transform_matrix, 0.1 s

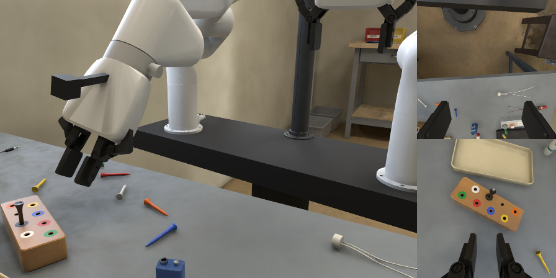R 641 -1 83, 58 -6 -82, 21 -96 21, 27. L 350 259 244, 0 0 -100, -5 100 0, 89. Camera 905 435 273, -75 -59 -31, -62 79 0
right matrix: 0.792 0.205 0.575 0.641 0.290 -0.955 -0.058 -0.001 0.538 0.213 -0.816 0.083; gripper: 0.027
left matrix: -0.999 -0.052 0.004 0.350 -0.052 0.999 -0.001 0.259 -0.004 -0.001 -1.000 0.244; gripper: 0.089

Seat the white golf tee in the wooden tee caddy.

right matrix: 0.873 0.365 0.322 0.618 0.415 -0.905 -0.097 -0.002 0.256 0.219 -0.942 0.079
left matrix: -0.999 -0.051 0.004 0.350 -0.051 0.999 -0.001 0.259 -0.004 -0.001 -1.000 0.244
